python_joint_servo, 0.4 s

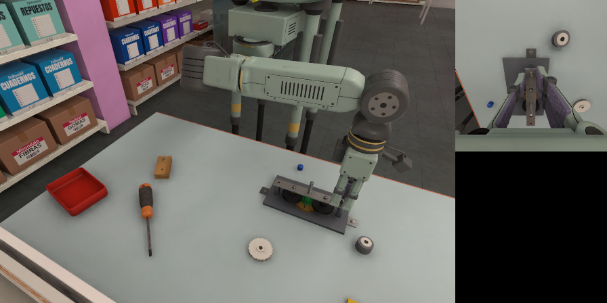R joints -5 110 -86 94 -70 92 2, 532 422 72, 0 0 -100, 99 13 0, 20. Torso joints 597. Base. Camera 1002 440 520, -64 -45 -63, -57 82 0
arm.servo_j([-0.081, 1.923, -1.507, 1.640, -1.215, 1.609, 0.032])
arm.gripper.move(0.020)
torso.move(0.597)
base.move(0.000, 0.000, 0.000)

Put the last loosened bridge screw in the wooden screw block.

arm.servo_j([-0.076, 1.919, -1.510, 1.648, -1.221, 1.600, 0.033])
arm.gripper.move(0.008)
